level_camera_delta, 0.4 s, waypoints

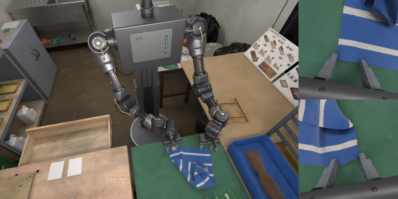R 108 1010 405, 7 98 -21, -96 0 -28, 48. L 325 1010 408, -2 99 -15, -99 0 11, 48. Base. Camera 1864, -3 77 63, 100 4 0

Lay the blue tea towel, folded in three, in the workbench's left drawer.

R508501502500500500481 L490500501500500500480 B500500500
